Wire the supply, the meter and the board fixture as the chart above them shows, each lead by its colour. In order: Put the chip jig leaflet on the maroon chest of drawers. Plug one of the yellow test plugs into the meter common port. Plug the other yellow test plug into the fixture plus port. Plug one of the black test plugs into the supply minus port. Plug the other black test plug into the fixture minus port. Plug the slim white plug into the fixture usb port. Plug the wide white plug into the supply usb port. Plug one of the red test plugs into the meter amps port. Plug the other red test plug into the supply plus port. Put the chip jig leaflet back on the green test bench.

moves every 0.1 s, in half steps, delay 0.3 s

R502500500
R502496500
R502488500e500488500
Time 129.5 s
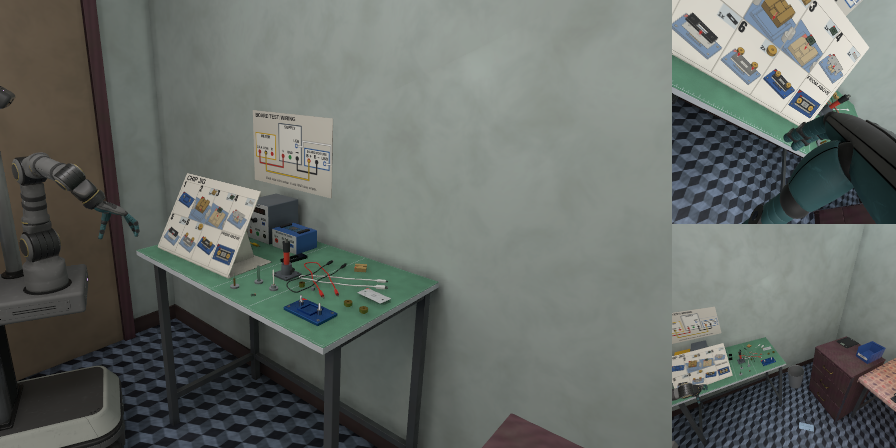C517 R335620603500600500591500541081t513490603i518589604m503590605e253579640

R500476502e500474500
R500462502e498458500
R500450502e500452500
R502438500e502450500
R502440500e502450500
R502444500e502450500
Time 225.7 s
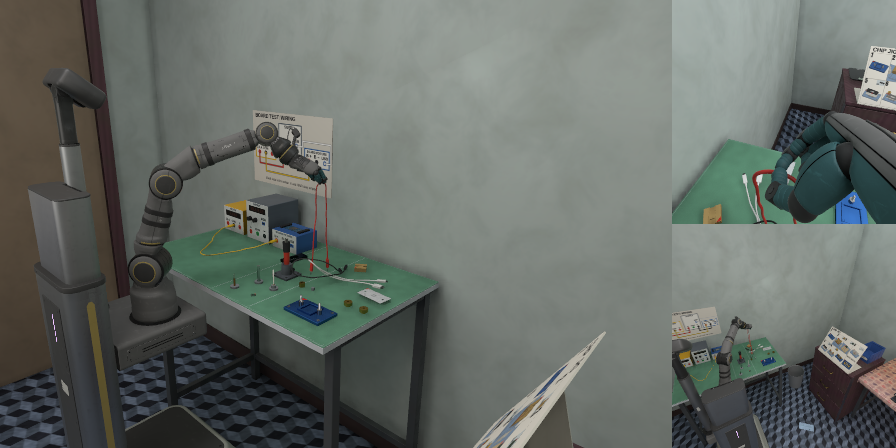C517 R490578609543577548574501432000t514533591i516543592m505538552e379573586

R493498509471444466500
R491498509471446466500
R490498512471450468500t501508496i501493495
R493498509480466477500t501507497i501493496
R497500507490482487500t500505497i500495496
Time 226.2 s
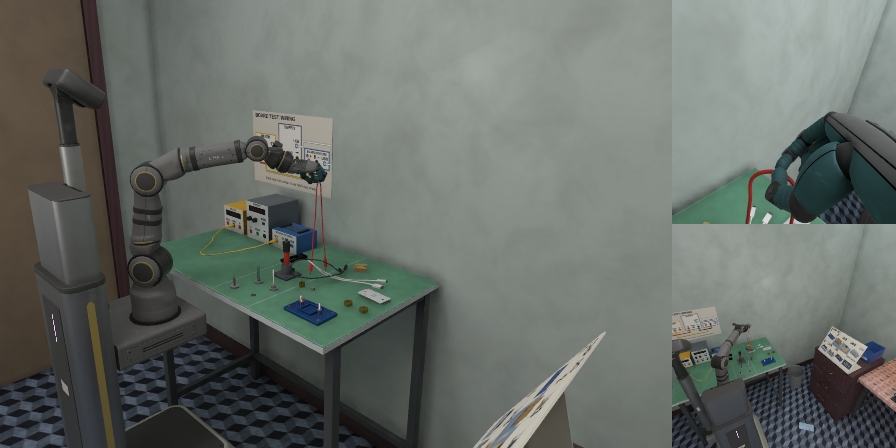C517 R489578611542577548590468471000t514533591i516543592m505538552e370572585

R500500502t501504498i498497498
Rt501505498i498496498
Rt502506497i500494496
Ri500495496
Rm500500501
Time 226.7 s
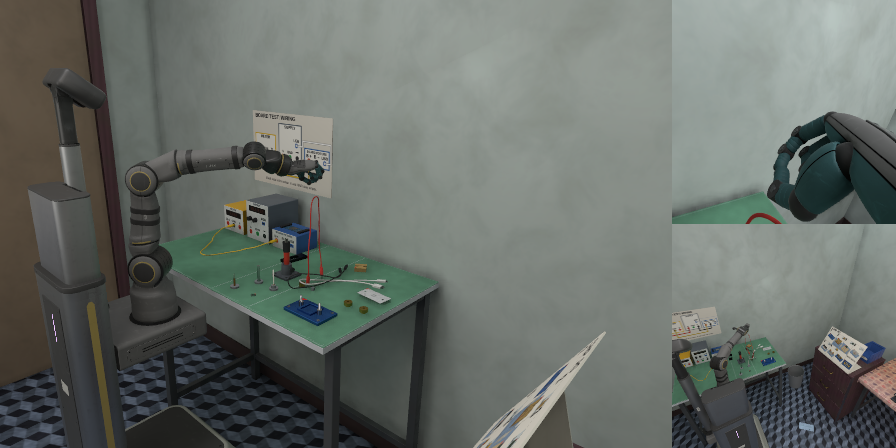C517 R488578612543576548589457488000t513535590i517541591m505538552e368572584

Rt503508495i501493495
R502500502t502508496i500494496m500501499
Rt501502499i499499499
Rt502501499m500500501
Rt502501499i500499499m500499503
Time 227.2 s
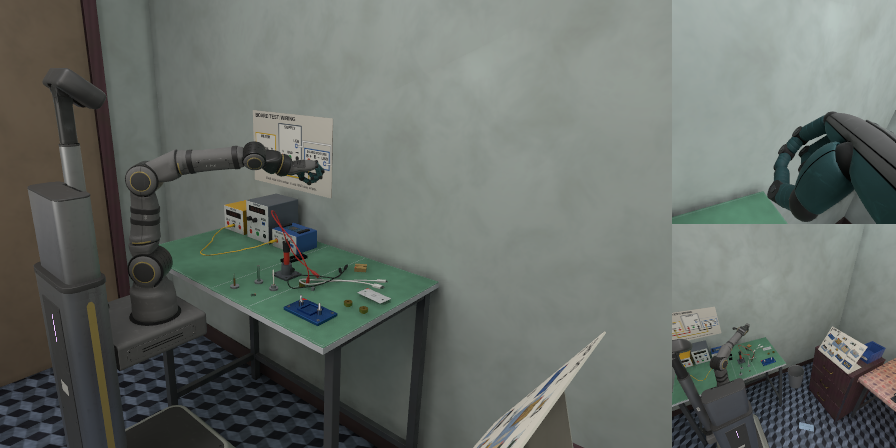C517 R488578612543576548589457488000t513535590i517541591m505538553e368572584

Ri501499499m500499504
hold
hold
Ri500499499m500500501
Rt501501499
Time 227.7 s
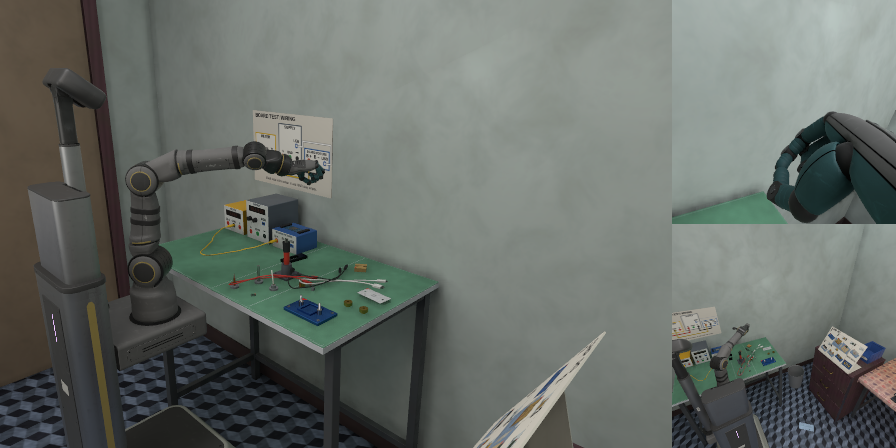C517 R488578612543576548589457488000t513534590i517542591m505537556e368572584

hold
hold
hold
hold
hold
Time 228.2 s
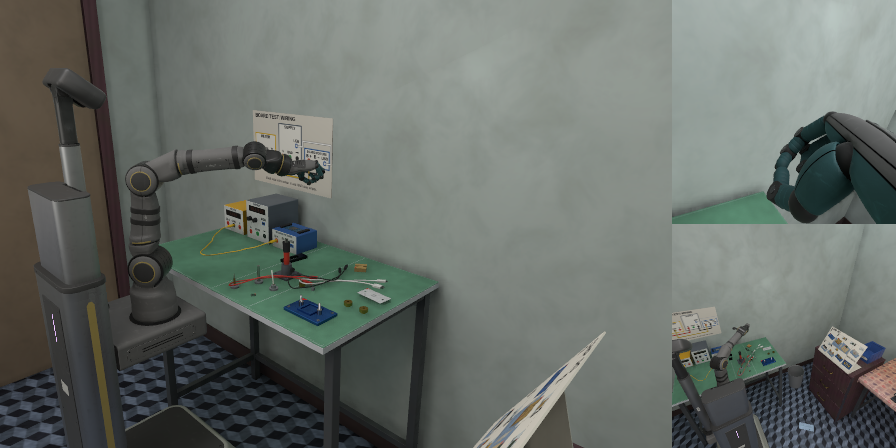C517 R488578612543576548589457488000t514534590i517542591m505537557e368572584

hold
hold
hold
hold
B493498500
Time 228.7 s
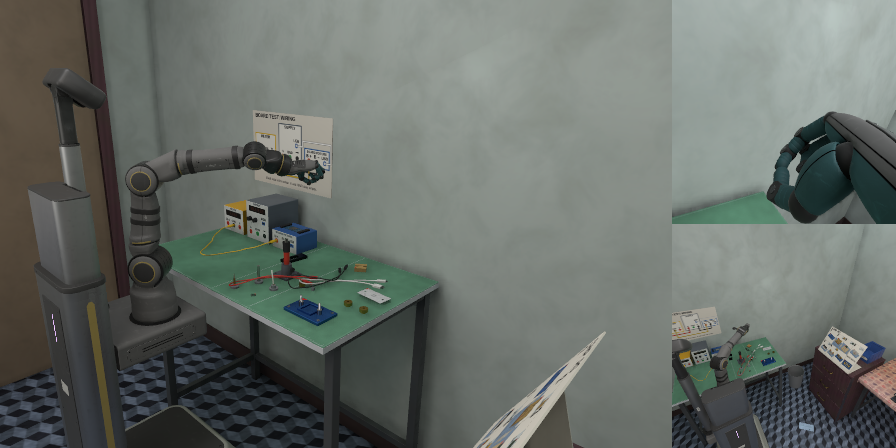C517 R488578612543576548589457488000t514534590i517542591m505537557e368572584

B479495500
B463492500
B451489500
B445488500
R500500498 B444488500
B450489500
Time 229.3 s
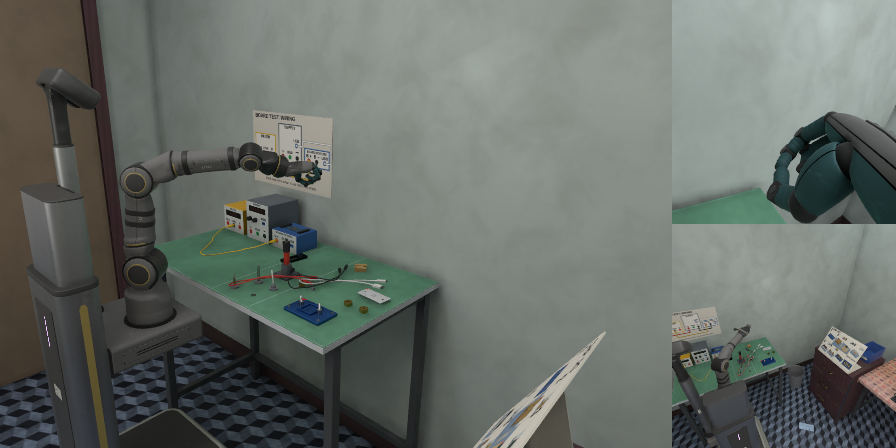C517 R483578604543576548589457488000t514534590i517542591m505537557e362572573

B461491500
B477495500
hold
hold
hold
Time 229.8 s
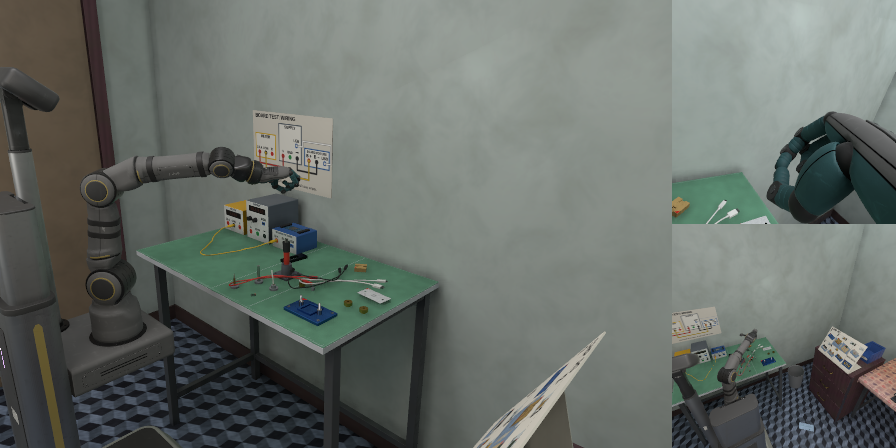C517 R470578581543576548589457488000t514534590i517542591m505537557e351572553

hold
R485516506
R466536517499504504500t501499500i500502500m500499502
R444560529495510509500t501494501i500508501m500499504
R426574533494516515500t501490502i499512501m500500505
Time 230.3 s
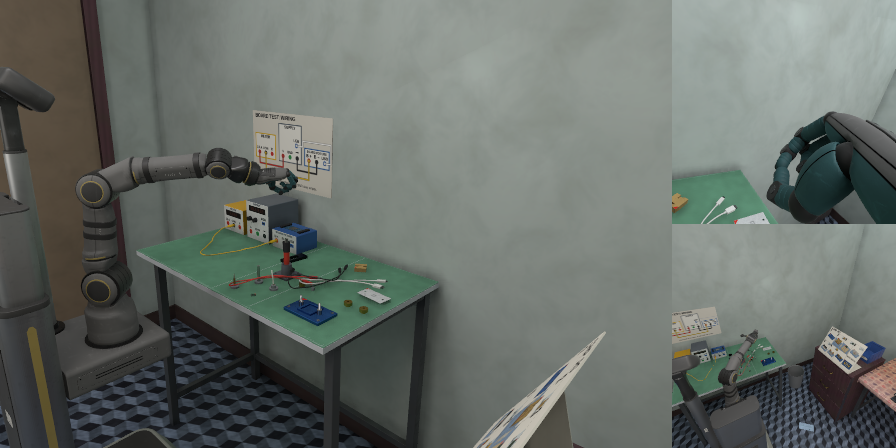C517 R470578581543576548589457488000t514534590i517542591m505537557e350572553

R419584537491522522500t500491501i498511501
R417586537490528528500t500495500i498506500
R419586539489532534500m500500501
R421586536487536536500e449522564
R421586536490536538500
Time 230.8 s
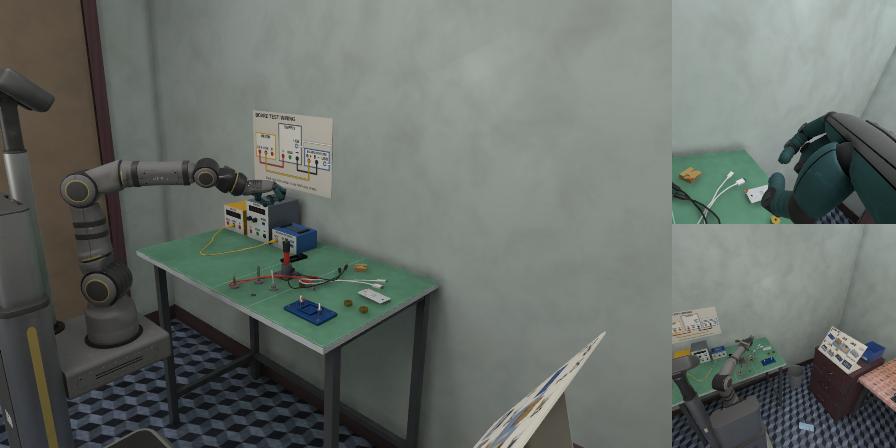C517 R456593587541582541591464481008t514525591i516554592m505537562e335573557

R421586536490534538500t500501500i500499500
R419586537493530535500
R419584537495526533500
R420582534496522527500
R428578531497516521500
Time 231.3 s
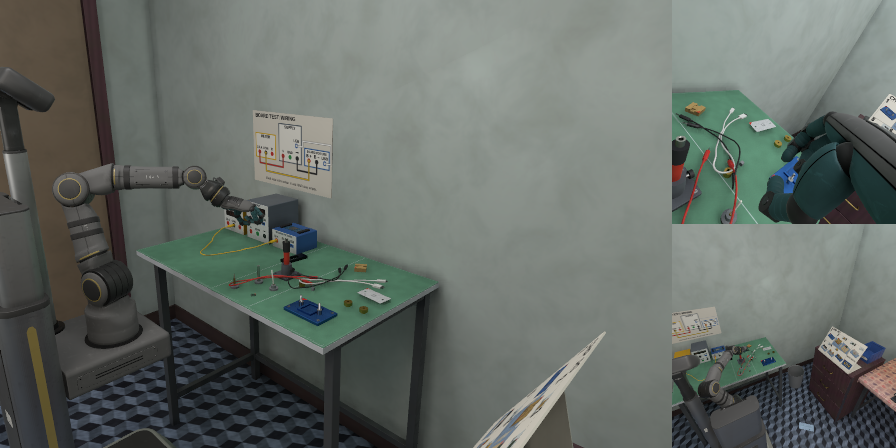C517 R438612594526593526590486459009t514524591i515555592m505537562e325578569

R449570524500508512500
R472556514
R491534505501500504500
R498516500
hold
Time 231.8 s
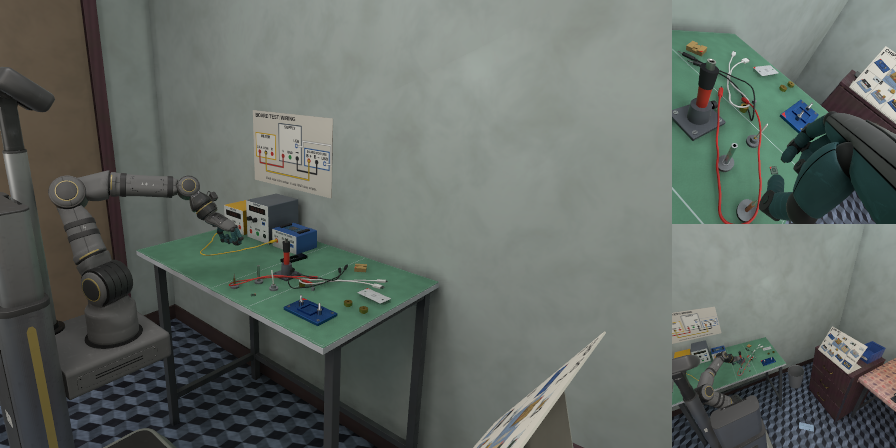C517 R422629601514597521585499447008t514525591i515554592m505537562e319582572

hold
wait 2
R502492500e497496507
R502478500e497482507
R502460500e499464504
R502444500e500452500
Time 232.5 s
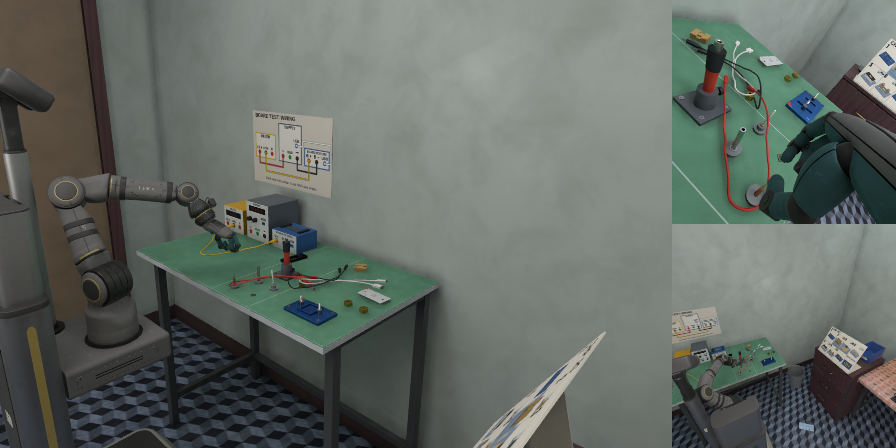C517 R421632601513597521585500447008t514525591i515554592m505537562e319582572

R502438500e500448498
R502438500e500448498
R502444500e500448500
R502448500e500448500
R502452500e500448500
